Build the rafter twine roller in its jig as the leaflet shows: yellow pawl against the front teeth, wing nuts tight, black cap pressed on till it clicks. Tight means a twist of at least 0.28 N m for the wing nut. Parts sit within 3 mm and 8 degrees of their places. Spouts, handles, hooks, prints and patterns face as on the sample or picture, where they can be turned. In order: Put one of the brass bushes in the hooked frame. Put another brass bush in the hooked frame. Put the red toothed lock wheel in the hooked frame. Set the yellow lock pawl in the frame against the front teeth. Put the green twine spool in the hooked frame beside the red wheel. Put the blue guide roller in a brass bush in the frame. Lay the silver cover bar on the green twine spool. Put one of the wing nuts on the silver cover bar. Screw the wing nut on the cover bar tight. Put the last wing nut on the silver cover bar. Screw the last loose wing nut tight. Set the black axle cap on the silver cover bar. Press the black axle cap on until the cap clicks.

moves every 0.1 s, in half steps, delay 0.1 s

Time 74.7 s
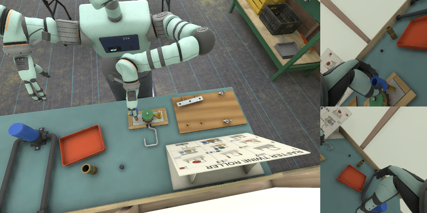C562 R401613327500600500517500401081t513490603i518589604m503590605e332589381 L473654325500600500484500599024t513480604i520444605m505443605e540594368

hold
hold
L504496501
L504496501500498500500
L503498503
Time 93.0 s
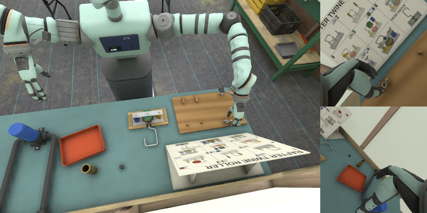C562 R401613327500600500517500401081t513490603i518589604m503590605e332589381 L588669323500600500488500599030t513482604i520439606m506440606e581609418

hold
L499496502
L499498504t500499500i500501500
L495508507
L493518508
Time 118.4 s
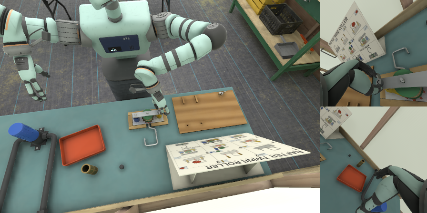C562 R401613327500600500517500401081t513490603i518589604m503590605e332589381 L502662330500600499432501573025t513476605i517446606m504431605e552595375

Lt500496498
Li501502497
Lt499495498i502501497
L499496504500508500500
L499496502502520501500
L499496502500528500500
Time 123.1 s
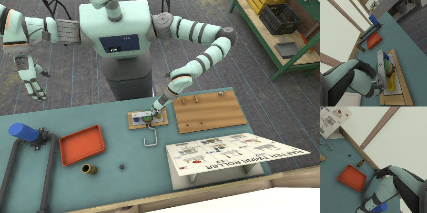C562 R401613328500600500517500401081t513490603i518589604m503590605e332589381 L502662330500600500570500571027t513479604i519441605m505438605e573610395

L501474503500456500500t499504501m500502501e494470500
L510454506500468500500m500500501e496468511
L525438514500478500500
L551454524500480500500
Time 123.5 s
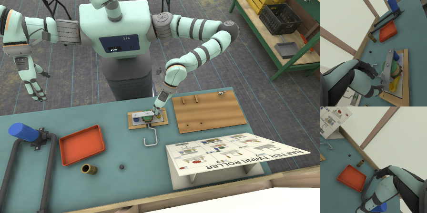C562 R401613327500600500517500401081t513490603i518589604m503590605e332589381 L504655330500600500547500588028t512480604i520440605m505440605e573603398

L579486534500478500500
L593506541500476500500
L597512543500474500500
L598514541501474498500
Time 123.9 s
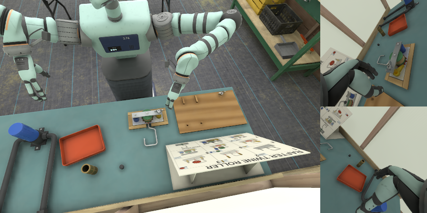C562 R401613327500600500517500401081t513490603i518589604m503590605e332589381 L518652337500600499533501594028t512481604i520440605m505440605e578602412

L596514540501474498500
L593514541500474500500
L595514542502474501500
L595512542503474499500
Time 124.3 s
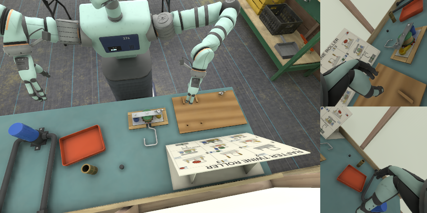C562 R401613327500600500517500401081t513490603i518589604m503590605e332589381 L542656346499600499511501599028t512481604i520440605m505440605e580601437

L596512540501474498500
L596514540501474498500e488500558
L595514542501474498500
L593512541500474500500
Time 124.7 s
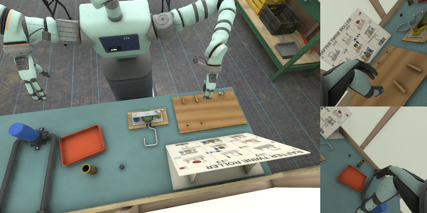C562 R401613327500600500517500401081t513490603i518589604m503590605e332589381 L561659354500600500494500600028t512481604i520440605m505440605e577600448

L593512541500472500500
L586518538501476498500
L574526531501480498500
L546528520501486498500e502506501
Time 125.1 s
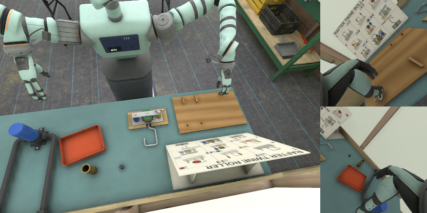C562 R401613328500600500517500401081t513490603i518589604m503590605e332589381 L581663363499600500474500597028t512481604i520440605m505440605e574599456

L516522508
L501512503
hold
hold
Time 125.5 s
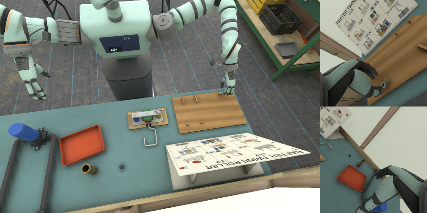C562 R401613327500600500517500401081t513490603i518589604m503590605e332589381 L588669365500600500469500595028t512481604i520440605m505440605e574599457

hold
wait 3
L498496499
hold
L497496501
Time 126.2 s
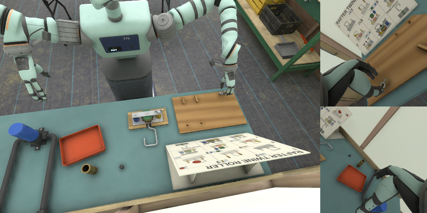C562 R401613327500600500517500401081t513490603i518589604m503590605e332589381 L588669365500600500469500595028t512481604i520440605m505440605e574599456

hold
hold
L499510504
L500522506
L500526506
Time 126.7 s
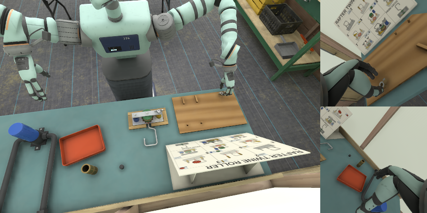C562 R401613327500600500517500401081t513490603i518589604m503590605e332589381 L588672365500600500469500595028t512481604i520440605m505440605e575599456

L499522504
L499516502
L499510502
hold
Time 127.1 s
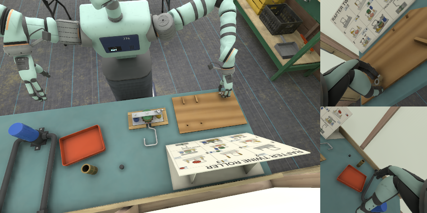C562 R401613327500600500517500401081t513490603i518589604m503590605e332589381 L588676365500600500469500595028t512481604i520440605m505440605e575600454

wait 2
Lt500494500i500504500m500505500
hold
Li500504500m500505500
Lt500496500i500504500m500505500
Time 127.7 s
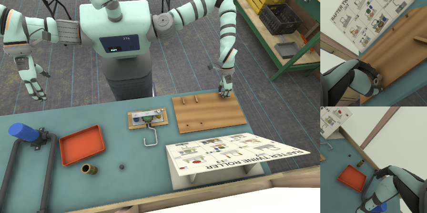C562 R401613327500600500517500401081t513490603i518589604m503590605e332589381 L588676366500600500469500595021t512477604i520443605m505444605e575600454

Lt500496500i500504500m500505500
Lt500496500i500504500m500505500
Lt500499500i500505500m500501500
Lt500501499i500505500
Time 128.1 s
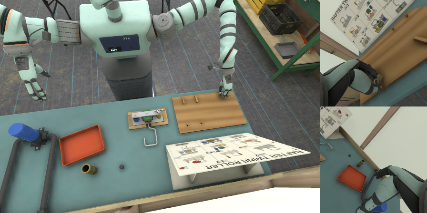C562 R401613327500600500517500401081t513490603i518589604m503590605e332589381 L588676366500600500469500595013t513473605i520448605m505448606e575600454

Li500505500m500500499
Li499505500
Lt500498500i499501500m500502500
Lt501492499i499501499m500504499
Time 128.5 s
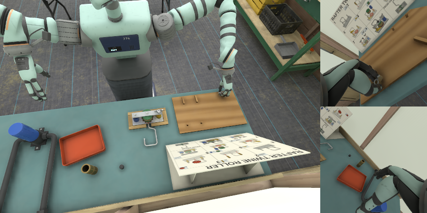C562 R401613327500600500517500401081t513490603i518589604m503590605e332589381 L588676366500600500469500595012t512475604i521453606m505448605e575600454

Lt501491498i499502499
Li499503499
L499488502t501491497i499504498m500504498
L499470502t501490497i499505498m500505498
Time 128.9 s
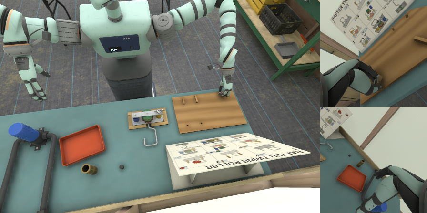C562 R401613327500600500517500401081t513490603i518589604m503590605e332589381 L588676366500600500469500595010t513473604i520452606m505449605e575600454

L494448500
L483428495
L458430488
L427454478500502500500m499506497e506504490
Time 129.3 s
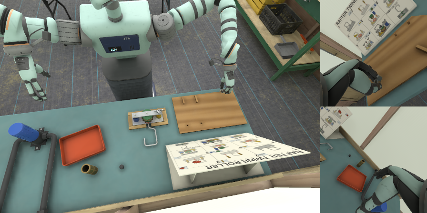C562 R401613327500600500517500401081t513490603i518589604m503590605e332589381 L586666365500600500469500595009t513473604i520453605m506449605e574598457

L409474470499504502500t501488496i499505498m499507497e516508472
L402482465499504502500t501486496i499506498e519506458
L402484465500504500500t501486495m500507497
L399484467500506500500t501486495i499507497m500508496
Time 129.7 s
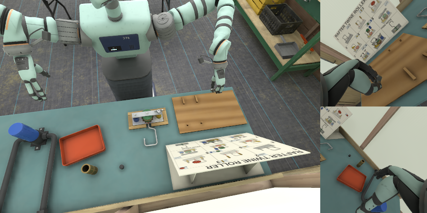C562 R401613327500600500517500401081t513490603i518589604m503590605e332589381 L568659359500600500470500596009t513472604i520453605m505450605e576599452

L399484467
L399484467499504502500
L399484467499504502500
L401484467500504500500i499505498m499508497
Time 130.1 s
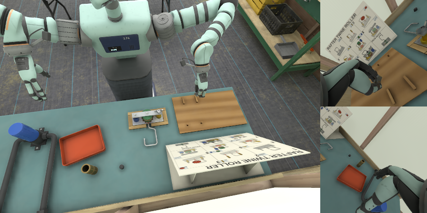C562 R401613327500600500517500401081t513490603i518589604m503590605e332589381 L546656351500600500474500596008t513472604i520454604m506450605e580601436

L401484467500504500500
L401484467499504502500e482502388
L401484467497504501500e468496386
L400484469498504499500e455494385
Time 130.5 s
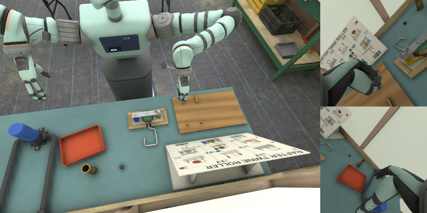C562 R401613327500600500517500401081t513490603i518589604m503590605e332589381 L522653342500600500477500597008t513472604i520454605m505449605e576602406

L400484469500504500500
L401484467499504502500
L401484467499504502500
L401484467499506502500
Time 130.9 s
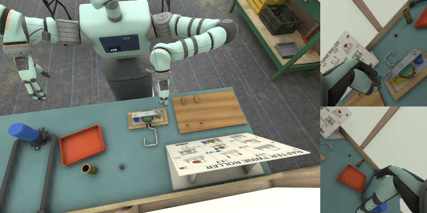C562 R401613327500600500517500401081t513490603i518589604m503590605e332589381 L500650335500600500479500598008t513472604i520454605m505449605e562600383

L401484467
L403486468499504502500
L420504475
L452536485497502501500t500486495m500509496
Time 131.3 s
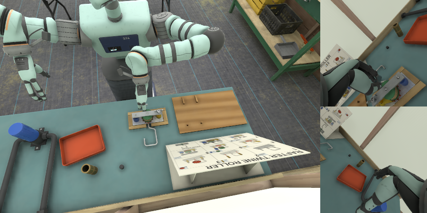C562 R401613327500600500517500401081t513490603i518589604m503590605e332589381 L480648328500600500482500598008t513472604i520454605m505449605e548598372

L481546494497502501500
L496536500
L501520503t499491497i499503499m499507497
hold
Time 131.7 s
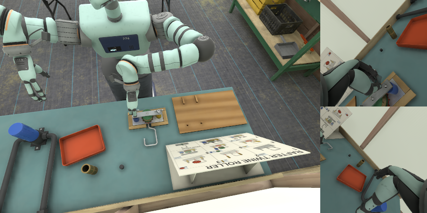C562 R401613327500600500517500401081t513490603i518589604m503590605e332589381 L473656325500600500483500599008t513472604i520454605m506449605e542602366

hold
Lt500490497
hold
hold
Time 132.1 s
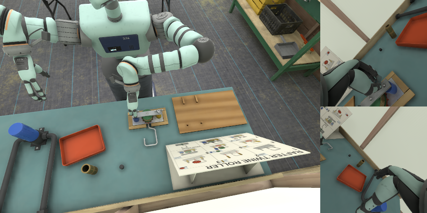C562 R401613327500600500517500401081t513490603i518589604m503590605e332589381 L473657325500600499483501599009t512472604i520453605m505449605e542603366

hold
L505496504
hold
hold
hold
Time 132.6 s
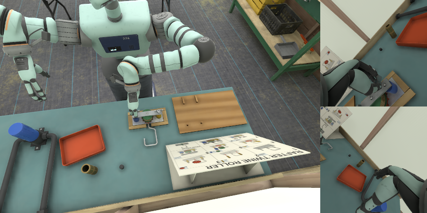C562 R401613327500600500517500401081t513490603i518589604m503590605e332589381 L474657326500600499483501599009t512472604i520453605m505449605e543603366

hold
hold
L501498503
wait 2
L497508501
L496518500
L497518503
L499512504500502500500
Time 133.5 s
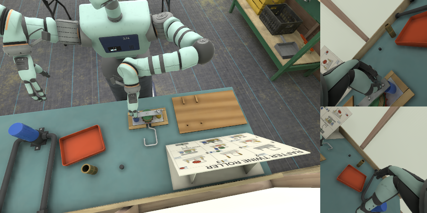C562 R401613327500600500517500401081t513490603i518589604m503590605e332589381 L473660325500600499483500599009t512472604i520453605m505449605e542604365

L501506503500510500500
L501502503500520500500
L501500503500528500500
L501498503500534500500t501488496m500508496
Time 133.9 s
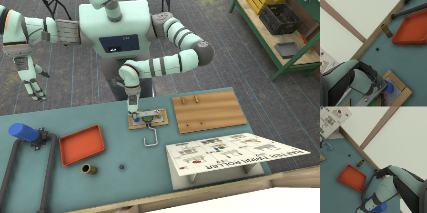C562 R401613327500600500517500401081t513490603i518589604m503590605e332589381 L473662325500600500491500600009t512472604i520453605m505450605e543607365

L501498503500534500500t500490497i499503499m500507497
L501498503499530502500t500488497
L501498503499518502500t499489497
hold
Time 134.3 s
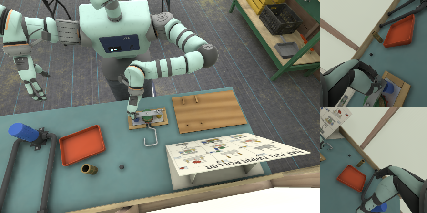C562 R401613327500600500517500401081t513490603i518589604m503590605e332589381 L473662325500600500516500599009t513473604i520453605m505450605e549612368

Lt499490497
hold
Lt499492498i500502500m500505498
Lt500497499i500501500m500502499
L501496503t500501500i500499500m500499500
Lt500501500m500499500
Lt500502500i500498500m500498500
Lt500502500i500497500m500498500
